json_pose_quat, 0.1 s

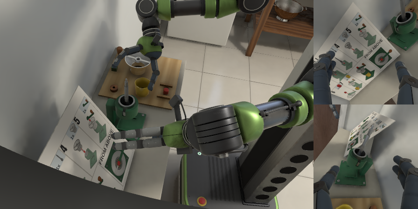R 507 15 163, 37 88 -31, 85 -18 49, 118, tips 0 -68 145, 12 67 147, -12 67 147. L 463 297 228, 79 -19 -58, -58 -52 -62, 126, tips 0 75 145, 12 -74 147, -12 -74 147. Base. Camera 444 651 782, -2 -64 -77, -100 -6 7
{"right": {"position": [0.507, 0.015, 0.163], "rotation": [0.183, -0.529, -0.613, -0.558], "gripper": 0.118, "thumb": [0.000, -0.068, 0.145], "index": [0.012, 0.067, 0.147], "middle": [-0.012, 0.067, 0.147]}, "left": {"position": [0.463, 0.297, 0.228], "rotation": [0.144, -0.757, 0.466, -0.434], "gripper": 0.126, "thumb": [0.000, 0.075, 0.145], "index": [0.012, -0.074, 0.147], "middle": [-0.012, -0.074, 0.147]}, "base": [0.000, 0.000, 0.000]}

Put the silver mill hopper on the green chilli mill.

{"right": {"position": [0.508, -0.004, 0.157], "rotation": [0.172, -0.469, -0.692, -0.521]}, "left": {"rotation": [0.144, -0.757, 0.466, -0.435]}}
